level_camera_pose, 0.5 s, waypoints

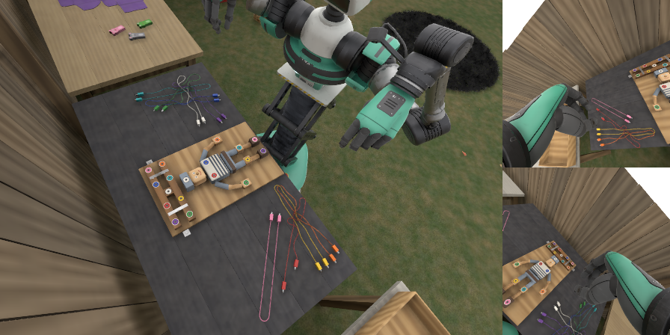R -34 413 648, 0 100 -1, -66 0 -75, 8, tips 22 31 125, 21 63 125, 5 45 116, -9 32 67, -20 34 61. L 274 424 305, 0 100 0, 65 0 76, 8, tips 21 -31 125, 21 -63 126, 4 -44 116, -9 -33 67, -20 -34 60. Base. Camera 928, 11 88 46, 99 -12 0
R492603412500600499434500425008t500500500i500500500m500500500r500500500l500500500 L568606326500600500565500576008t500500500i500500500m500500500r500500500l500500500 B500500500

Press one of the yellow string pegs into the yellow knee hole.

R491604411500600500434500425008l501500501 L568607325500600500565500576008i500499500r500500501l501500500 B579557410
